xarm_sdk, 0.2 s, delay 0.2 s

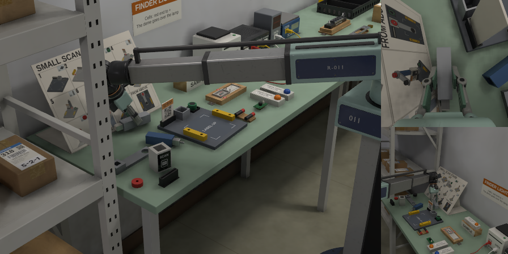R 376 -749 36, -49 9 -87, 19 98 0, 29. Base. Camera 1519 478 926, -66 -57 -49, -64 76 -1
arm.set_servo_cartesian([376.0, -749.4, 35.8, -179.8, -29.9, 169.1])
arm.set_gripper_position(259)
base.move(0.0, 0.0, 0.0)

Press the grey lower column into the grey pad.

arm.set_servo_cartesian([368.6, -741.4, 106.1, -179.9, -29.9, 169.0])
arm.set_gripper_position(2)
